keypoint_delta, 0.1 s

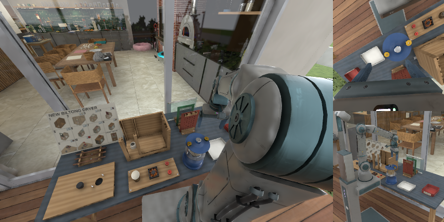R 221 434 394, 0 100 0, -99 0 11, 97. Base. Camera 758, 0 65 76, 100 0 0

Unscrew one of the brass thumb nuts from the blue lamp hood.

R485509495474501455522499545 B500500500
